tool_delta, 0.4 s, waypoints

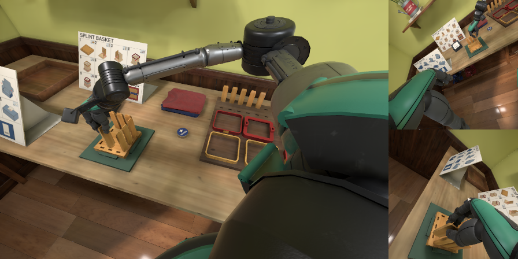R -268 377 343, -4 100 3, -90 -5 44, 3, tips 15 36 125, 24 55 126, 7 54 125, -10 42 56, -22 41 51. L -562 80 -155, -1 100 -1, -9 -1 -100, 96, tips 15 12 123, 21 -106 124, 4 -106 125, -13 -107 122, -28 -104 102. Base. Head -44 45. Camera 568, 3 73 68, 100 -4 0

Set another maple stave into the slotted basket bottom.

R510580533498500481497t502518494i498492496m499491495r500499501l500500500 L500500501500500500500 B500500500
